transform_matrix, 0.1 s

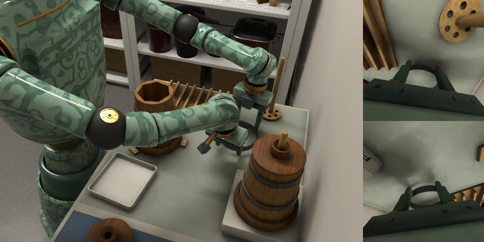R 576 61 22, 6 35 -93, -98 20 1, 59. L 599 185 24, -2 -12 -99, 98 -18 0, 60. Base. Camera 713 -643 796, -28 67 -69, 93 38 0
right matrix: -0.189 -0.980 0.062 0.576 -0.916 0.198 0.349 0.061 -0.355 0.009 -0.935 0.022; gripper: 0.059
left matrix: 0.176 0.984 -0.019 0.599 0.977 -0.177 -0.121 0.185 -0.122 0.003 -0.993 0.024; gripper: 0.060
base: 0.000 0.000 0.000

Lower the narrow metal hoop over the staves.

right matrix: -0.188 -0.980 0.069 0.567 -0.910 0.200 0.363 0.063 -0.369 0.006 -0.929 0.053; gripper: 0.058
left matrix: 0.187 0.982 -0.025 0.588 0.972 -0.189 -0.140 0.175 -0.142 0.002 -0.990 0.055; gripper: 0.058
